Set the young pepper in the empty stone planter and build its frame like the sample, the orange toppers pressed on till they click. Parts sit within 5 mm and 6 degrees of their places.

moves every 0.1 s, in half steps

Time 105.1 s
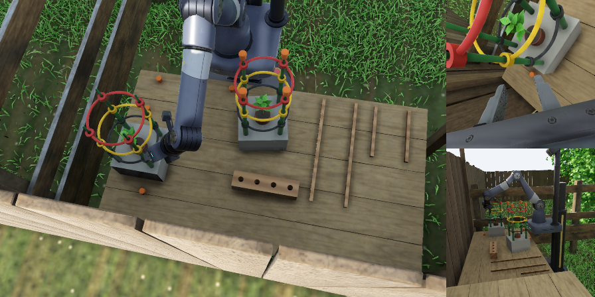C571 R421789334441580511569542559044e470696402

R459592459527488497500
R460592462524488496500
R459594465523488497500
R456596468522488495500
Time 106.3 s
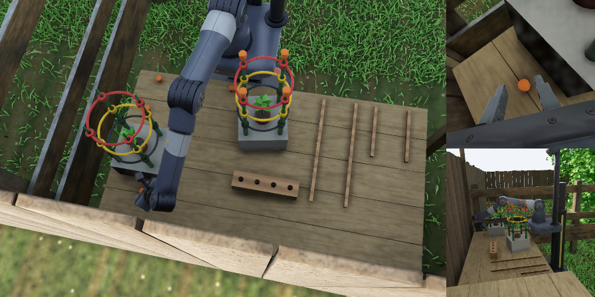C571 R396847321446577534553500585044e451756370

hold
R501502502
hold
hold
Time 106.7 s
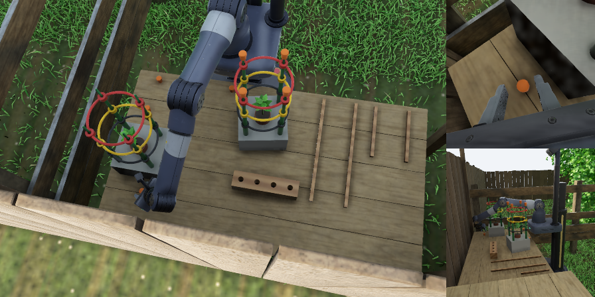C571 R396848322446577534553499585044e451758370

R495514504
R492532506
R490542508
R490540508
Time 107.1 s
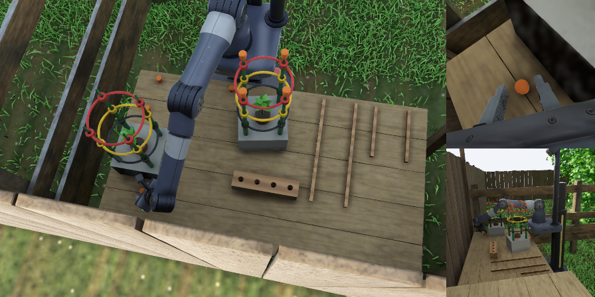C571 R395855323446577534553500585044e450763370

R492532506
R493524505498498501500
R497512503
hold
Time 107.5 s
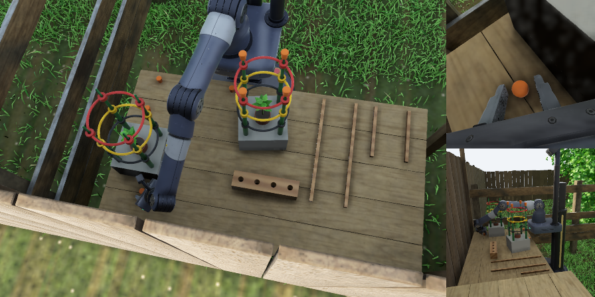C571 R393859323446577533552500585044e449767370

hold
hold
R501498502
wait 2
R501498502500500500460
R501498502500500500460
R501498502500500500462
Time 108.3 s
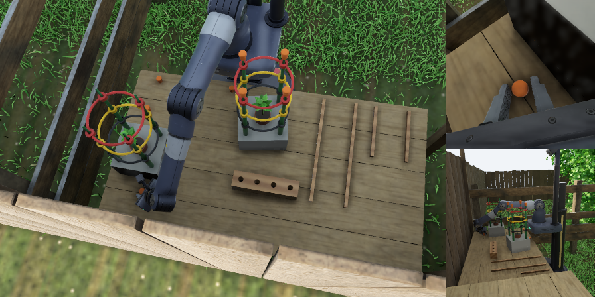C571 R394859323446577533552500585029e449766370

hold
hold
hold
R500494500
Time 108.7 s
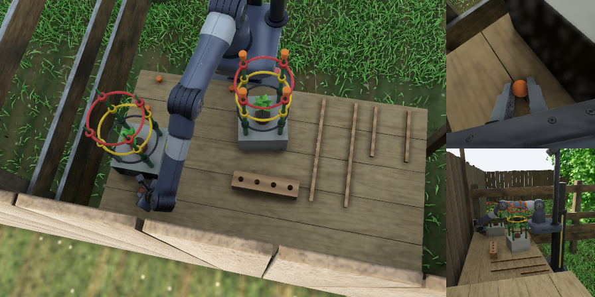C571 R394859323446577533552500585022e449766370

R499472498
R498446496502496499500
R498420494502492499500
R493406490502490499500
